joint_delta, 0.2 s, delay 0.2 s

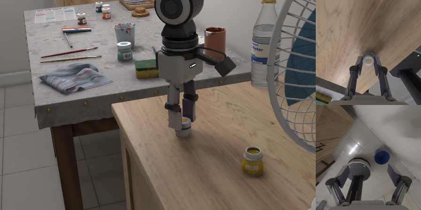R joints 130 0 64 0 -67 0, 680 -247 239, 0 0 -100, 0 -100 0, 96. L joints 124 35 85 -31 -39 -16, 561 498 37, 0 0 -100, -20 -98 0, 30. Torso joints 583. Camera 898 -187 418, -45 79 -42, 88 47 -5

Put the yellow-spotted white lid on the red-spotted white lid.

L497502501503507497494
